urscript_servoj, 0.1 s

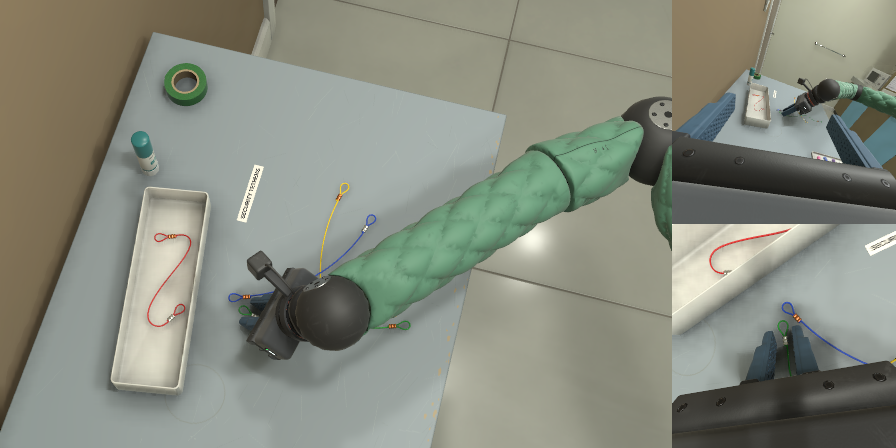R joints 63 62 -64 115 -131 80 63, 803 -377 866, 55 -12 -83, -21 -98 0, 20. L joints 68 33 -53 85 136 -54 128, 893 10 1097, -1 -100 -7, -99 0 14, 110. Torso joints 558. Camera 600 14 2251, 9 -37 -93, -97 -26 1
servoj([1.0993, 1.0837, -1.1174, 2.0080, -2.2852, 1.3971, 1.0940]) # right
rq_move(208) # right
servoj([1.1872, 0.5729, -0.9312, 1.4902, 2.3707, -0.9363, 2.2280]) # left
rq_move(0) # left
set_torso([0.558])

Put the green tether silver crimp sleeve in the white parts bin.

servoj([1.0984, 1.0841, -1.1174, 2.0072, -2.2842, 1.3958, 1.0934]) # right
rq_move(254) # right
